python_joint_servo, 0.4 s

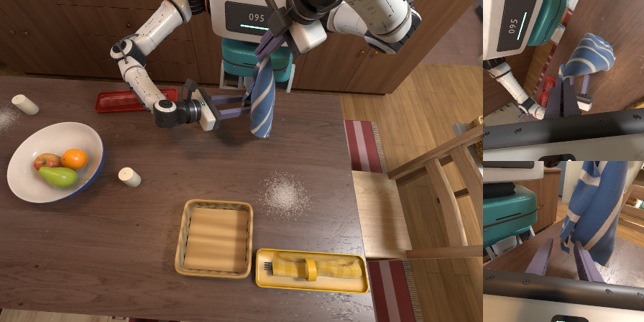R joints 75 33 -73 83 143 -85 -81, 374 1 163, -59 71 -37, 77 64 0, 44. L joints 116 19 -70 63 135 -115 -153, 393 48 385, -33 -37 -87, 58 64 -50, 3. Torso joints 232. Base. Camera 854 82 754, -42 -7 -90, -19 98 2
right.servo_j([1.301, 0.569, -1.276, 1.455, 2.501, -1.479, -1.407])
right.gripper.move(0.044)
left.servo_j([2.022, 0.334, -1.226, 1.106, 2.358, -2.008, -2.666])
left.gripper.move(0.003)
torso.move(0.232)
base.move(0.000, 0.000, 0.000)

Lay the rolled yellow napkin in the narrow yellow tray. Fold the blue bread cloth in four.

right.servo_j([1.294, 0.565, -1.277, 1.472, 2.494, -1.460, -1.401])
left.gripper.move(0.006)
